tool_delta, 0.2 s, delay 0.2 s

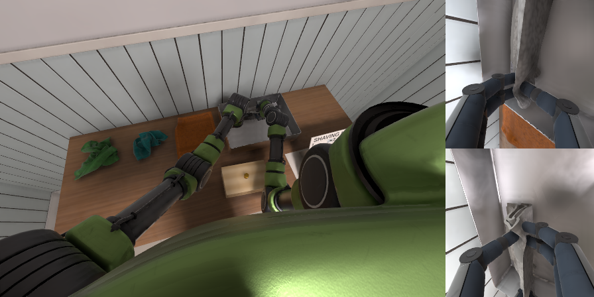R 199 740 582, -11 87 48, 21 50 -84, 4, tips 0 -9 142, 12 11 145, -12 12 146. L 47 741 544, -15 76 63, 18 64 -74, 2, tips 0 9 142, 12 -11 146, -12 -9 145. Base. Camera 835, 0 90 43, 100 0 0

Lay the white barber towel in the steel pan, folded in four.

R500544509497500500496t500513493i500488495m500486494 L499545501500500500498t500487493i500515494m500513494 B500500500
